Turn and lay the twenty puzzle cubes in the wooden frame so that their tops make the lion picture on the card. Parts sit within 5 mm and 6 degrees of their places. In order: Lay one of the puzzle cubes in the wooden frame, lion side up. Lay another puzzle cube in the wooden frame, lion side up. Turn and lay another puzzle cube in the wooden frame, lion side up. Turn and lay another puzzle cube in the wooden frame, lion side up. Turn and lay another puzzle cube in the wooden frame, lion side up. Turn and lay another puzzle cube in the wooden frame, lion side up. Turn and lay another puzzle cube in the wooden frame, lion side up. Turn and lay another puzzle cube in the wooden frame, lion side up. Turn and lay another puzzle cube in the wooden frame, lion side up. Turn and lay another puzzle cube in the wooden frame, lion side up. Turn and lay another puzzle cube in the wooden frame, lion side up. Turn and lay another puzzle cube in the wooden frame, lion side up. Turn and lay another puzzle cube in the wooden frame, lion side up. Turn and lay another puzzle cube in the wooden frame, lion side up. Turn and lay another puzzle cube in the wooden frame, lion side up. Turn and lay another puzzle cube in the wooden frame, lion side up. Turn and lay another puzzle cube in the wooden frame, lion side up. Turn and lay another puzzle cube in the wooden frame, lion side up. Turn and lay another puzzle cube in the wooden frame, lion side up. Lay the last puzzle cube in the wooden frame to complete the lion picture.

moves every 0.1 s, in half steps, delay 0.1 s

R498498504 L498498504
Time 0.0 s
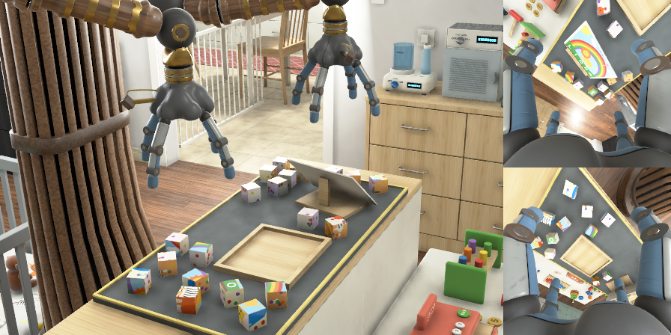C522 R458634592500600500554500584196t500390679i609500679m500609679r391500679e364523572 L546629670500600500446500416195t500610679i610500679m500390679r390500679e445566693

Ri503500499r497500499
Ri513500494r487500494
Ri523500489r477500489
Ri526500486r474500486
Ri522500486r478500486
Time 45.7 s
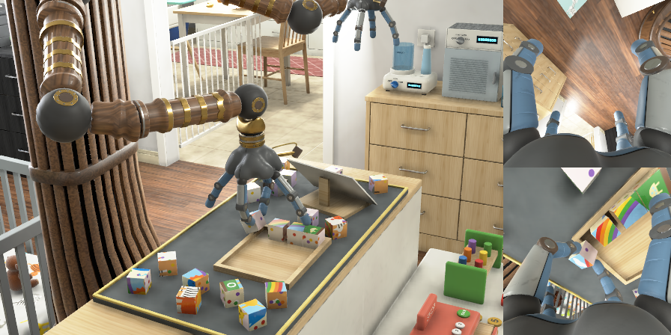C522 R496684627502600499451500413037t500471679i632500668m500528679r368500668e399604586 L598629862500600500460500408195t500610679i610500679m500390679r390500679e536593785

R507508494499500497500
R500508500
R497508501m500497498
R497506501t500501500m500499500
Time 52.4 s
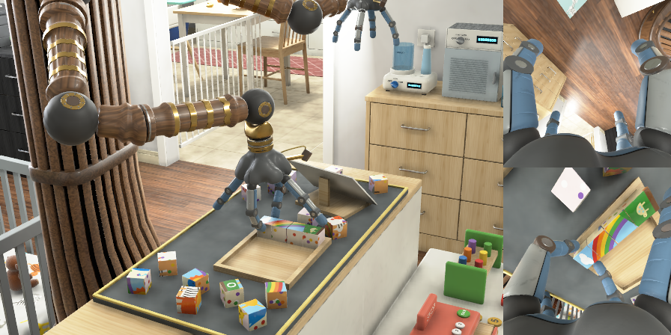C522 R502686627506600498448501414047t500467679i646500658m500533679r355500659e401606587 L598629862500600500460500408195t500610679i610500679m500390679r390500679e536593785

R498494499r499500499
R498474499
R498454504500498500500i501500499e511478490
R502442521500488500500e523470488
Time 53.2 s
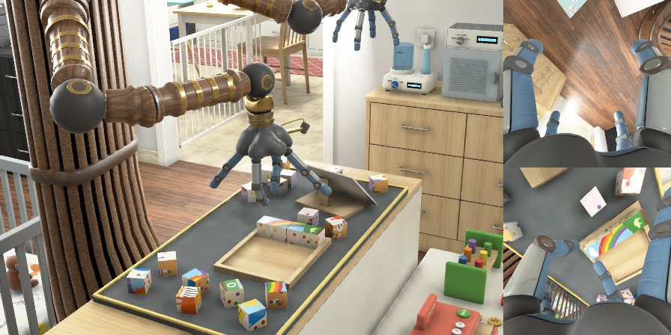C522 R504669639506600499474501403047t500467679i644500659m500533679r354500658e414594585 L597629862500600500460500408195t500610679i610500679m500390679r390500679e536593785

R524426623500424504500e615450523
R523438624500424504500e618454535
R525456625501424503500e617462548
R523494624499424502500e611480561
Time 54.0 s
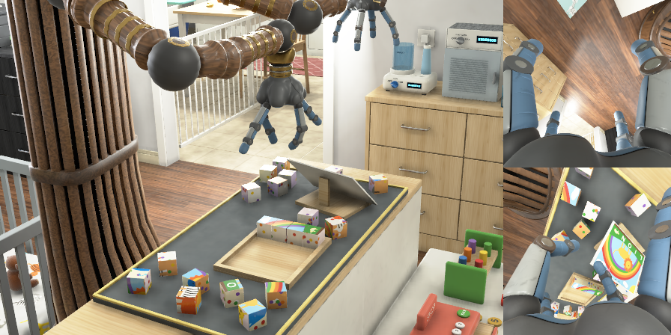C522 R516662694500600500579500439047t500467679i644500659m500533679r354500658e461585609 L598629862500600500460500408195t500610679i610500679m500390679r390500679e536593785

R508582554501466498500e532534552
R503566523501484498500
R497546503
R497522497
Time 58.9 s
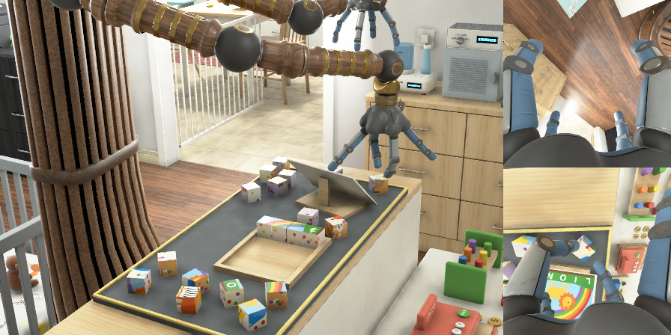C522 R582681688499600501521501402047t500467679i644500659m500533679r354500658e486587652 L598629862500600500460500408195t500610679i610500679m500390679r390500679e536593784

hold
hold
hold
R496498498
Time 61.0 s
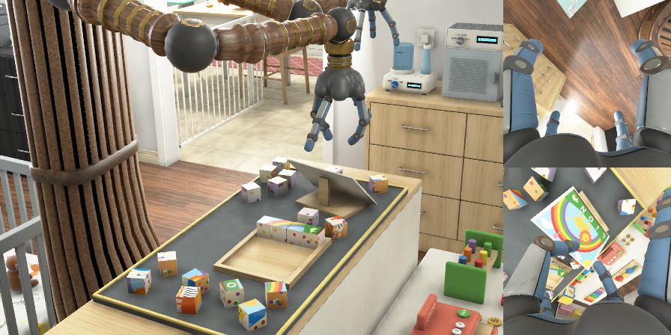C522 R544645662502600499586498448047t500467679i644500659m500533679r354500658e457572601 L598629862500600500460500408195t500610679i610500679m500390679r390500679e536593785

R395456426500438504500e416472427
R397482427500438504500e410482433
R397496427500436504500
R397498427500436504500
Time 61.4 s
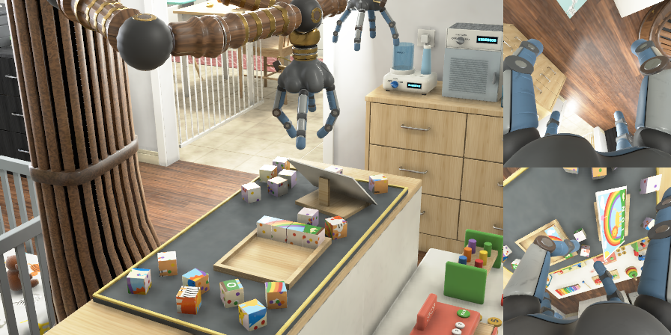C522 R522639646501600500600499494047t500467679i644500659m500533679r354500658e436568585 L598629862500600500460500408195t500610679i610500679m500390679r390500679e536593785

R395498426500438504500e397488451
R395498426499438502500e391480455
R395506426499438502500
R395522426498438504500
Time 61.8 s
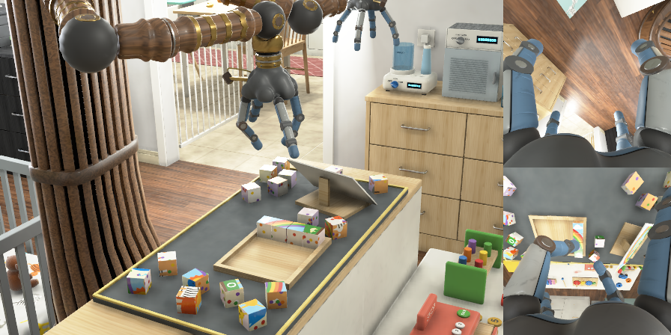C522 R502639632501600499594499535047t500467679i644500659m500533679r354500658e417566577 L598629862500600500460500408195t500610679i610500679m500390679r390500679e536593785

R397542427501438503500e386502481
R399562428501438503500e387504489
R399572428499438502500
R399574428499438502500
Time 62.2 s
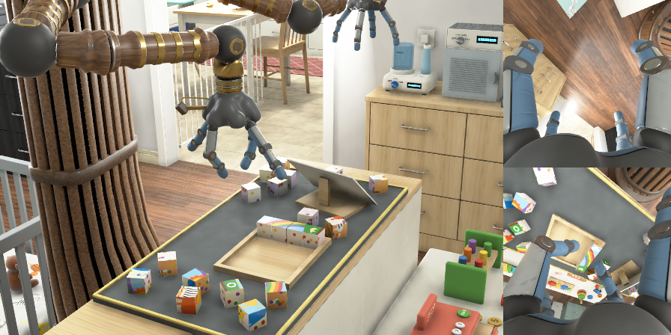C522 R478652614500600500562500579047t500467679i644500659m500533679r354500658e383566572 L598629862500600500460500408195t500610679i610500679m500390679r390500679e536593785

R398572430499438502500
R398572430500438500500e398490511
R398572430500440500500
R400572431498440499500
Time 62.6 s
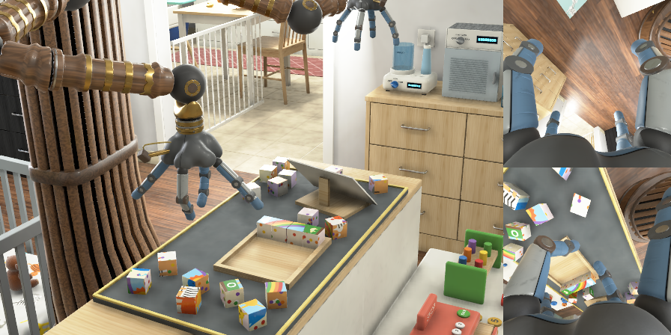C522 R455669599500600500519500598047t500467679i644500659m500533679r354500658e358565575 L597629862500600500460500408195t500610679i610500679m500390679r390500679e536592785

R418564443498450499500
R441546460499464502500
R466526478499480502500
R486510492498492499500
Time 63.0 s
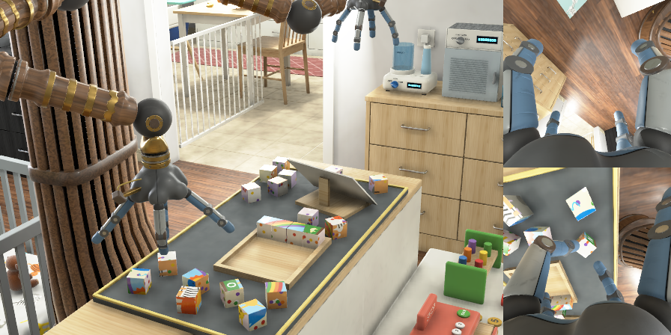C522 R442680589500600500490500599047t500467679i644500659m500533679r354500658e348565578 L597629862500600500460500408195t500610679i610500679m500390679r390500679e536592785

hold
hold
hold
hold
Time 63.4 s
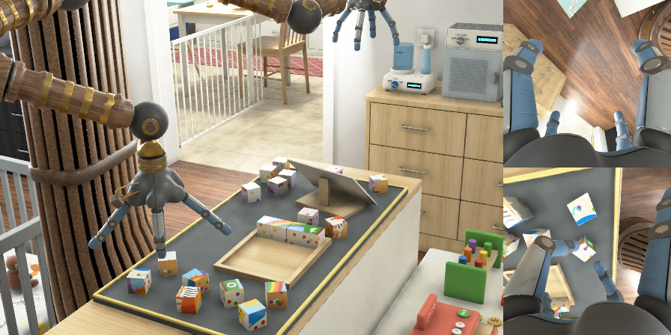C522 R441680589500600500489500599047t500467679i644500659m500533679r354500658e347565579 L598629862500600500460500408195t500610679i610500679m500390679r390500679e536592785

hold
R502500501
hold
R501498503
hold
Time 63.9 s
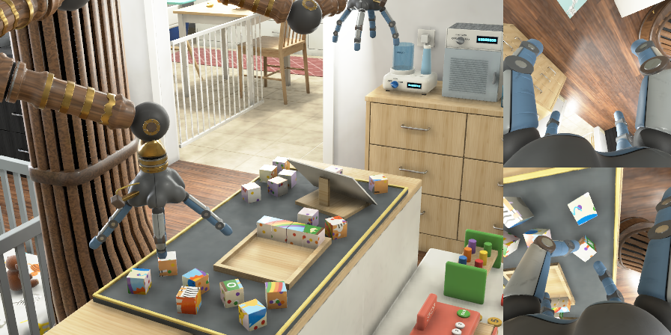C522 R442680589500600500489500599047t500467679i644500659m500533679r354500658e348565578 L598629862500600500460500408195t500610679i610500679m500390679r390500679e536593785

hold
hold
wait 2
R497516501502498501500
R497534501501496503500
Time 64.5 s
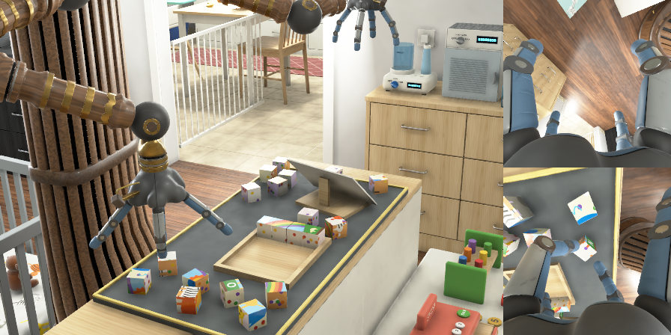C522 R442682589500600500488500599047t500467679i644500659m500533679r354500658e348566578 L597629862500600500460500408195t500610679i610500679m500390679r390500679e536592785

R500536500
R500526500t500504500i502500498m500496500
R497514501t500509500m500491500
R497506501t500502499m500497499
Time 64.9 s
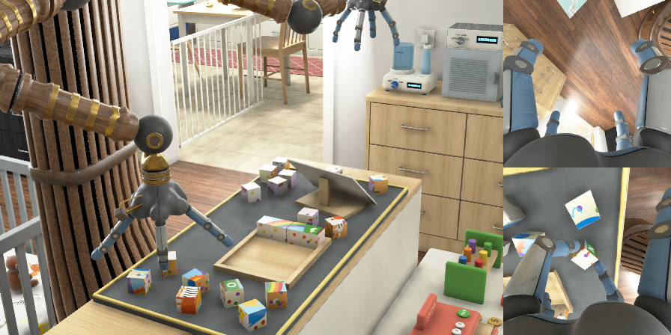C522 R442688589499600500487500599043t500469679i644500660m500531679r354500658e350569578 L598629862500600500460500408195t500610679i610500679m500390679r390500679e536592785

R499500502t500504498i499500500m500493497r505500504
Ri498500502r507500506
Rt500505499i497500502m500494498r508500506
Ri499500501r508500506
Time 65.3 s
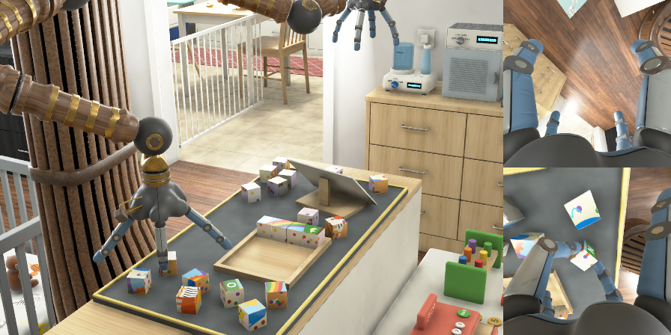C522 R442688589499600500487500599037t500472679i639500664m500528679r360500663e350570578 L598629862500600500460500408195t500610679i610500679m500390679r390500679e536593785

Rr507500505
R499490502i501500499r505500504
R501482503501502498500
R517484512501516498500
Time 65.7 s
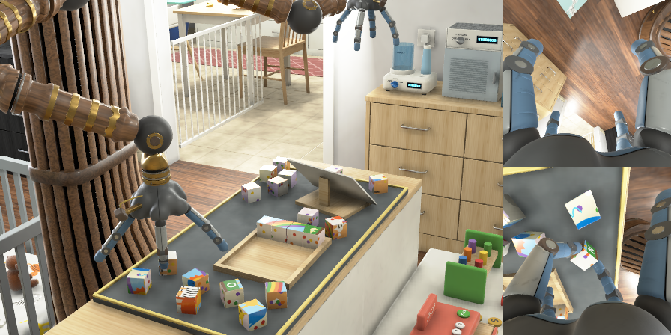C522 R442687589499600500487500599036t500472679i638500665m500528679r367500667e350569578 L598629862500600500460500408195t500610679i610500679m500390679r390500679e536593785

R537492521500534500500i498500501r502500501
R564498533499554497500i497500502
R586500543499570497500i496500503e567562497
R580498541499566497500i496500503e571556499
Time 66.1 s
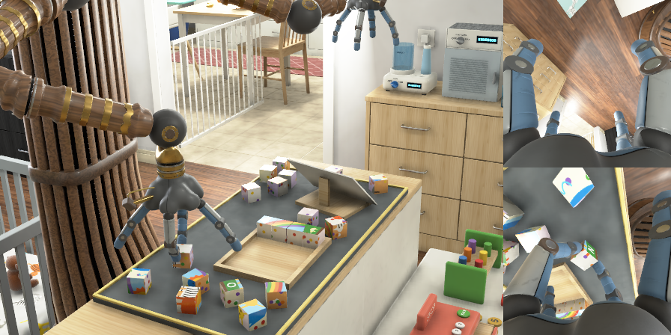C522 R456686595501600500527499596036t500472679i635500666m500528679r369500669e358578578 L597629862500600500460500408195t500610679i610500679m500390679r390500679e536592785

R560498532499550497500
R539498515499530497500
R527498499498512499500
R522494490
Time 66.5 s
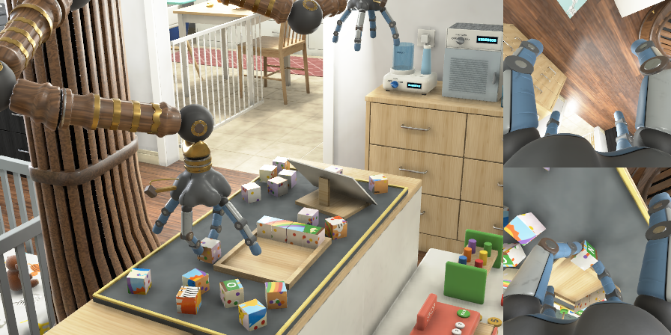C522 R466686599502600499550500586036t500472679i632500668m500528679r369500669e367585578 L598629862500600500460500408195t500610679i610500679m500390679r390500679e536593785

R524486487
R527484484
R530488483
R530496483
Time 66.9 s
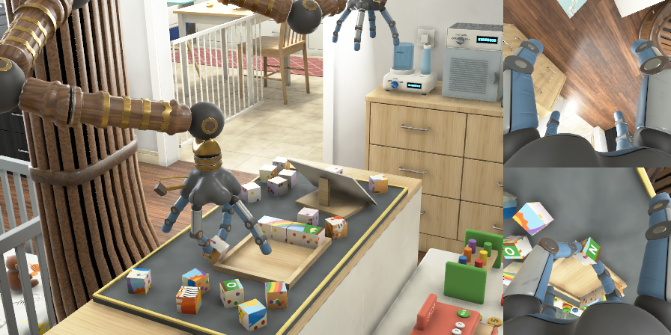C522 R472683595502600499550500587036t500472679i632500668m500528679r369500669e372584577 L598629862500600500460500408195t500610679i610500679m500390679r390500679e536593785

R530504483
R521508488
R510508493
R503508499499500497500
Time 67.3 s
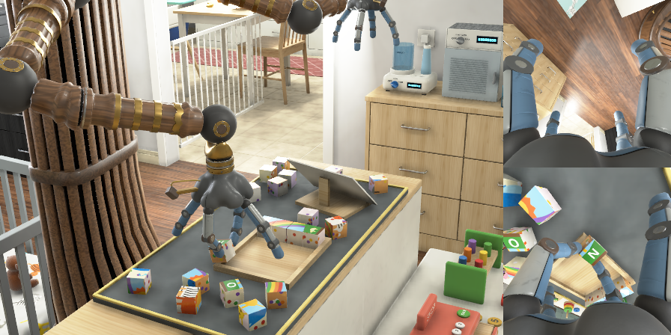C522 R477685592501600499550500587036t500472679i632500669m500528679r369500669e376585577 L598629862500600500460500408195t500610679i610500679m500390679r390500679e536593785

R499508502
R497506503500500500500t500502499m500497499
Rt500499500m501500500
Rm500501500
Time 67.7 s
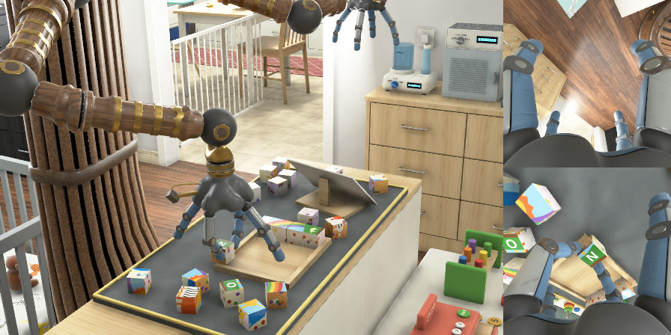C522 R477686592502600499550500587037t500472679i632500669m500528679r369500669e377586577 L597629862500600500460500408195t500610679i610500679m500390679r390500679e536592785

Rt500498500m500502500
Rt500498500m500503500
Rt500497500m500504500
Rt500497500i504500497r496500497
Ri509500494r491500494
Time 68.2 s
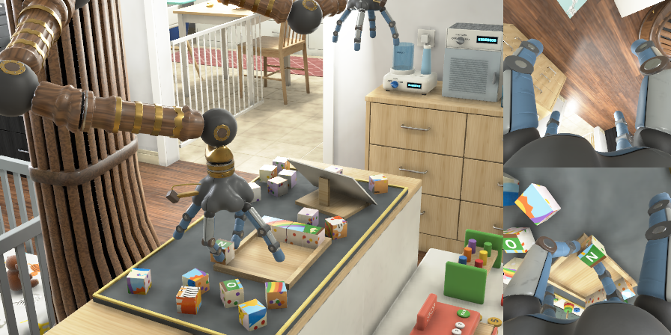C522 R477686592502600499550500587044t500468679i632500668m500532679r369500669e377586577 L598629862500600500460500408195t500610679i610500679m500390679r390500679e536593785

Ri511500492r489500492
Ri509500493r490500493
R497496503i505500495r494500495
R491492505i503500497r496500497
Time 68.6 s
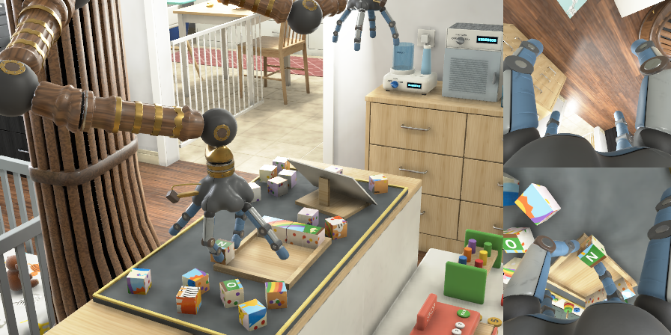C522 R477686593502600499550500587047t500467679i643500660m500533679r357500660e377586577 L598629862500600500460500408195t500610679i610500679m500390679r390500679e536592785

R489488506502500501500i503500497r498500498
R486488507501500503500t500501500i504500496m500499500
R488490508501500503500t500507500m500493500r499500499
R493494506t500509500m500492500
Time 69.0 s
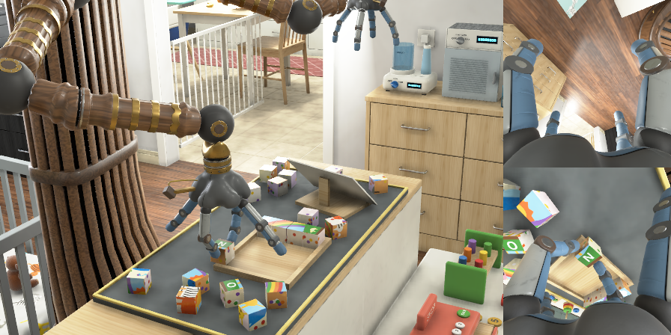C522 R475684594501600500550500587043t500469679i642500661m500532679r355500658e375585577 L597629862500600500460500408195t500610679i610500679m500390679r390500679e536592785

Rt500504498i503500498m500494497r502500502
R497498501t500503498i500500499m500494497r507500506
Ri499500501
Rt500505499i495500504m500494499r507500505
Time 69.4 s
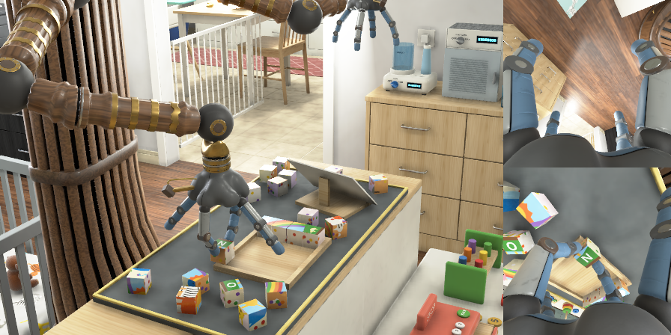C522 R475684594500600500550500587037t500472679i641500661m500528678r359500662e375585577 L598629862500600500460500408195t500610679i610500679m500390679r390500679e536592785

Ri492500506r506500504
R497486501i496500503r506500504
R497466501i497500502r505500503
R508454501500508500500i496500502m500493497e512478492
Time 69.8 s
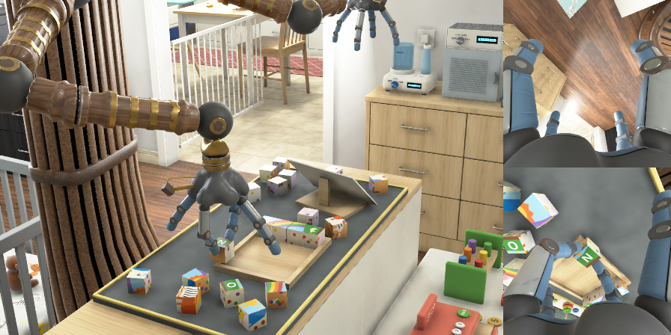C522 R474682594501600500550500587036t500473679i636500666m500528680r365500666e375584577 L598629862500600500460500408195t500610679i610500679m500390679r390500679e536592785

R523452504500522500500e527482493
R544466509500544500500
R569484513500568500500
R585496516502582501500
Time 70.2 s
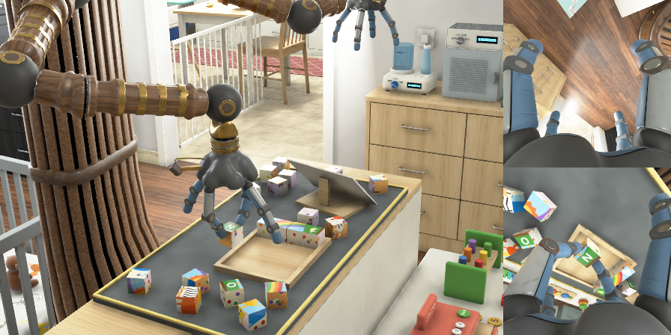C522 R484673595501600500576500566036t500472680i631500668m500528680r368500668e383584576 L597629862500600500460500408195t500610679i610500679m500390679r390500679e536593785

R589500516500586500500e594536516
R589500516497588501500e594532520
R588498518498588499500e591534526
R587498517499586497500e588530529
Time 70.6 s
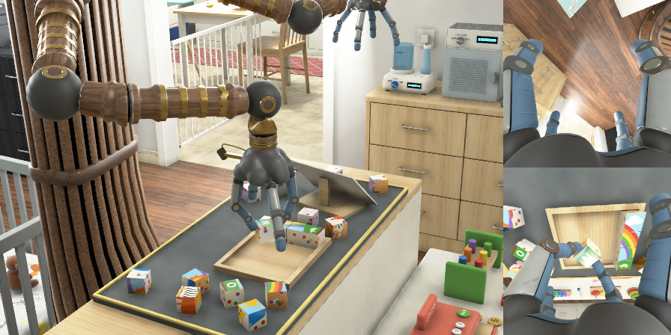C522 R502674598499600500599501513036t500472680i631500668m500528680r368500668e397590579 L598629862500600500460500408195t500610679i610500679m500390679r390500679e536593785

R583502515499584497500e587526530
R569504513498570499500e573520528
R549504509498548499500
R526502505499526497500
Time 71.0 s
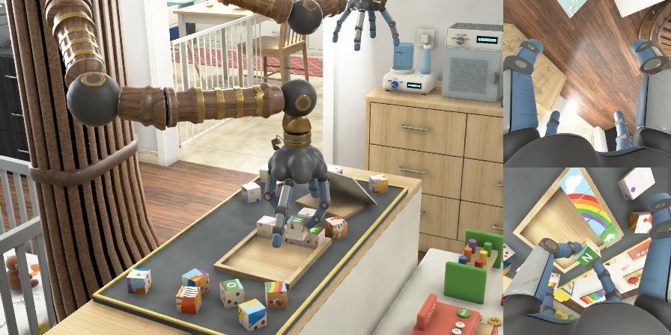C522 R519675601499600500590501456036t500472680i632500668m500528680r368500668e415595585 L598629862500600500460500408195t500610679i610500679m500390679r390500679e536593785

hold
hold
hold
R498498499
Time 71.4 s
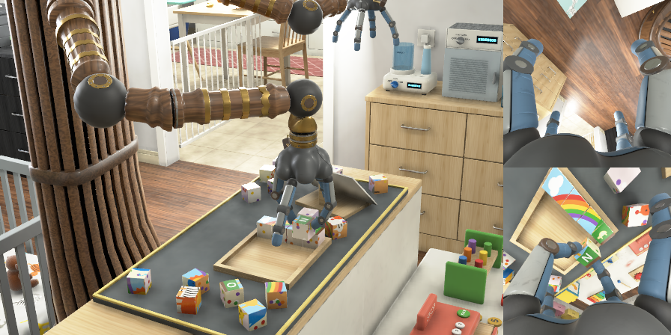C522 R521675602500600500587500450036t500472680i632500668m500528680r368500668e417597587 L597629862500600500460500408195t500610679i610500679m500390679r390500679e536593785

hold
hold
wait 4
R497498501
R495500502
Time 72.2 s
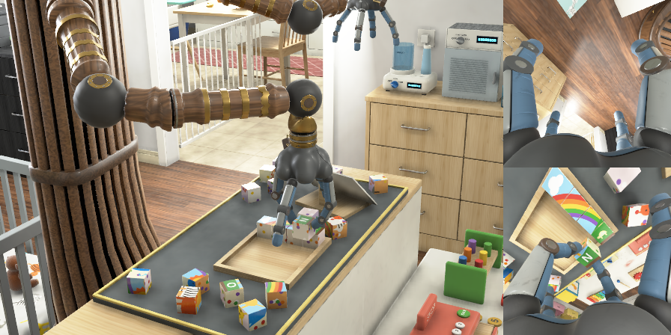C522 R521675602500600500587500450036t500472680i632500668m500528680r368500668e417596587 L598629862500600500460500408195t500610679i610500679m500390679r390500679e536593785

R491502505
R494508504498500499500
R497516501
R497528501
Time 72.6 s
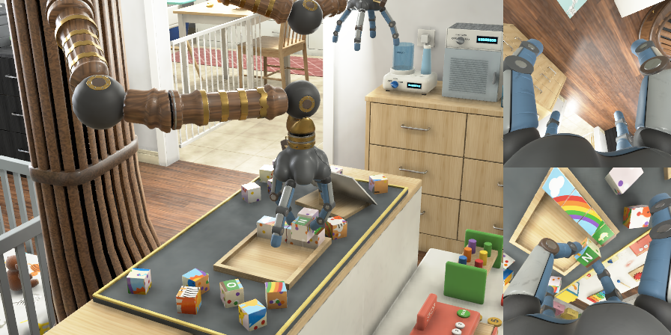C522 R520677602500600499587499450036t500472680i632500668m500528680r368500668e417598587 L598629862500600500460500408195t500610679i610500679m500390679r390500679e536593785

R497536501
R503536503
R507528503e519506511
R507516503
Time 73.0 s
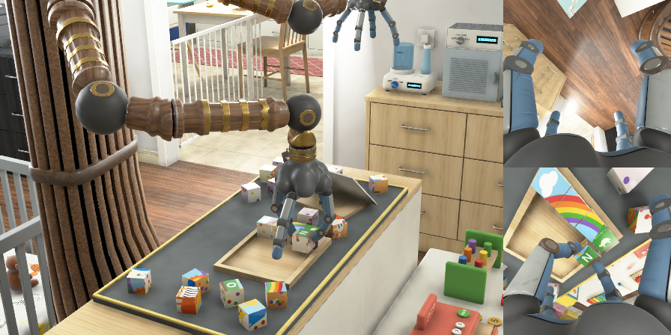C522 R521684603500600499587500450036t500472680i632500668m500528680r368500668e417601589 L598629862500600500460500408195t500610679i610500679m500390679r390500679e536593785

R505506502
R502502501
R500500500t500503498m500495498r500500501
Rt500501499m500498499r500500501
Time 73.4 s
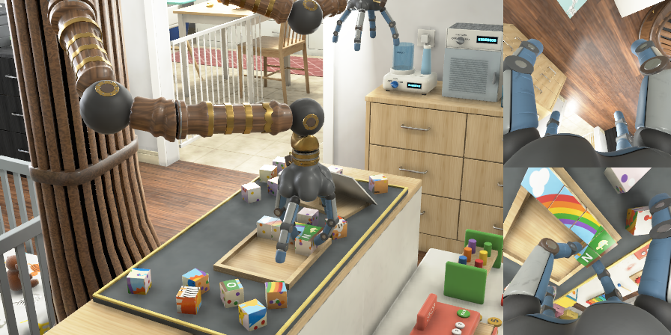C522 R522686603500600499587500450036t500472680i632500668m500528680r368500668e419601590 L598629862500600500460500408195t500610679i610500679m500390679r390500679e536593785

Rt500499500m500501500r501500500
Rt500499500m500502500r501500500
Rt500498500m500502500
Rt500498500m500503500
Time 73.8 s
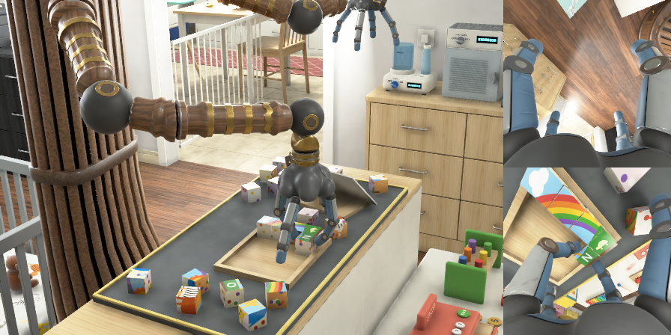C522 R523686603500600499587500450040t500470679i632500668m500530680r369500668e419601590 L598629862500600500460500408195t500610679i610500679m500390679r390500679e536593785

Rt500495500i503500498m500505500r497500498
Rt500496500i508500494r491500494
Rt500498499i510500493m500502499r490500493
Ri510500493r491500493
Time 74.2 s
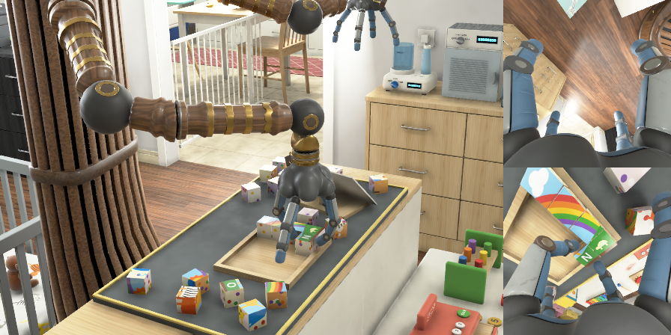C522 R523686603500600499587499450048t500466679i636500665m500534680r364500665e419601590 L598629862500600500460500408195t500610679i610500679m500390679r390500679e536593785

Rr493500495
Ri504500497r495500496
Ri502500498
Rr499500499
hold
R498494499
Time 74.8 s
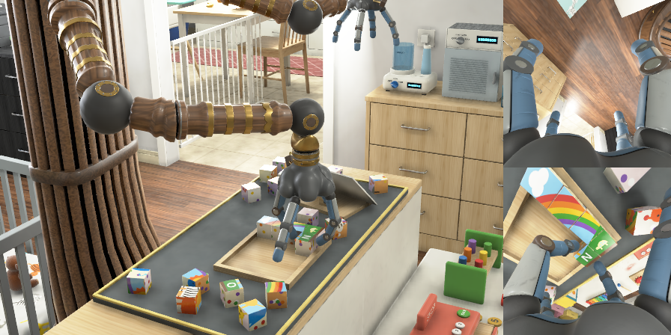C522 R523686603500600499587500450048t500467679i645500658m500534679r355500658e419601590 L598629862500600500460500408195t500610679i610500679m500390679r390500679e536593785

R497476501
R496458498
R490462482500504500500
R480476461502508501500
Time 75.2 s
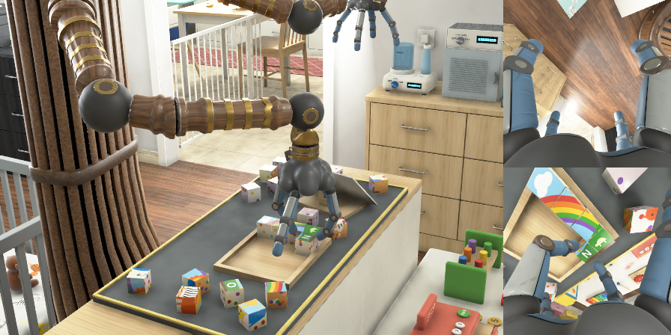C522 R522680602500600499587499450048t500467679i646500658m500534679r354500658e418599588 L598629862500600500460500408195t500610679i610500679m500390679r390500679e536593785

R466490434502516501500e475490487
R454498407500522500500e464490484
R448500396500524500500e458494486
R447500393500524500500e462496487
